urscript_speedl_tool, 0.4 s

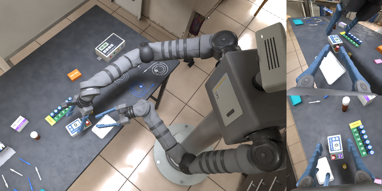R -264 1087 370, -39 87 -31, -62 0 78, 90. L -146 1103 380, -92 36 -17, -18 0 98, 33. Camera 1981, 7 90 44, 100 -7 0

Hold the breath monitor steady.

speedl(in_tool([-0.007, 0.001, 0.033, 0.00, 0.00, 0.00]), a=5) # right
rq_move(70) # right
speedl(in_tool([-0.001, 0.005, 0.009, 0.00, 0.00, 0.00]), a=5) # left
rq_move(187) # left
